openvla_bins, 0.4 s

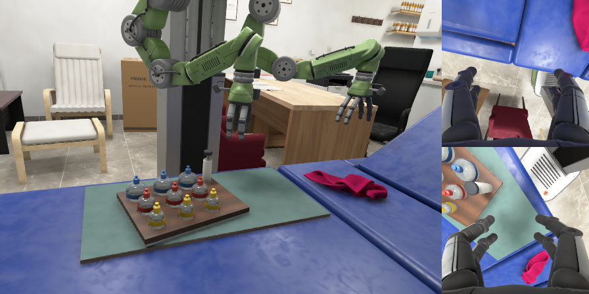R 53 -49 894, -8 94 33, 24 -31 92, 69, tips 19 -43 147, 18 42 147, -18 42 147, -18 -42 146. L 526 -112 1147, -7 94 34, -84 13 -52, 126, tips 18 74 147, 18 -74 147, -18 -74 147, -18 74 147. Base. Camera 1134, 7 -94 -34

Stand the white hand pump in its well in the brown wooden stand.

148 127 151 128 128 128 141 128 128 128 128 128 128 128 128 128 128 128 128 128 128 128 128 128 128 255 128 128 128 128 128 128 128 128 128 128 128 128 128 128 128
